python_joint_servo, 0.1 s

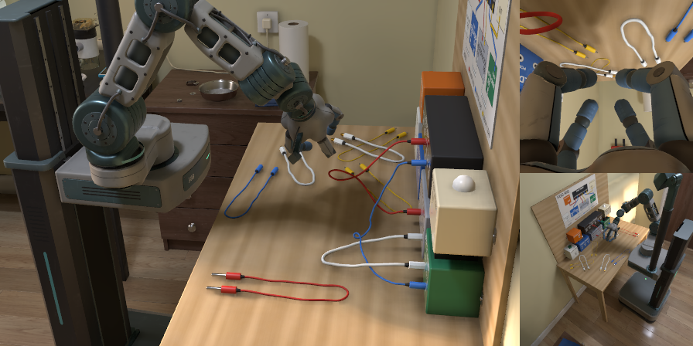R joints 81 -86 25 115 -48 21 -98, 438 101 933, 8 70 -71, -64 58 50, 38, tips 0 -29 158, 28 0 157, 0 29 158, -29 0 158. Torso joints 560. Base. Camera 676 -1212 1551, -24 85 -47, 97 25 -5
arm.servo_j([1.419, -1.501, 0.428, 2.010, -0.832, 0.365, -1.711])
arm.gripper.move(0.038)
arm.move_thumb(0.000, -0.029, 0.158)
arm.move_index(0.028, 0.000, 0.157)
arm.move_middle(0.000, 0.029, 0.158)
arm.move_ring(-0.029, 0.000, 0.158)
torso.move(0.560)
base.move(0.000, 0.000, 0.000)

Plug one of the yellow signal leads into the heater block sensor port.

arm.servo_j([1.249, -1.405, 0.575, 1.826, -0.912, 0.488, -1.777])
arm.move_index(0.029, 0.000, 0.158)
arm.move_middle(0.000, 0.028, 0.158)
